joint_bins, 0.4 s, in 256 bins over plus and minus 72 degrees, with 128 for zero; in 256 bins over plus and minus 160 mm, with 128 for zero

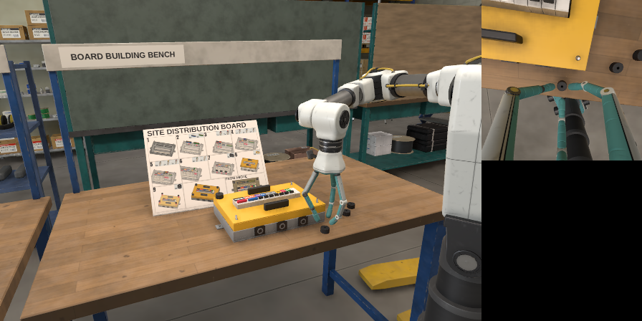R joints 88 38 -99 123 -99 82 47, 347 -64 48, 0 0 -100, -78 -62 0, 32, tips 0 -23 200, 20 11 199, -19 11 199. Torso joints 379. Base. Camera -21 723 497, 63 -72 -30, -76 -65 -3

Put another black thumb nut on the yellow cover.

124 127 125 125 123 126 127 47 128 128 128 128 128 128 128 128 128 128 128 128 128
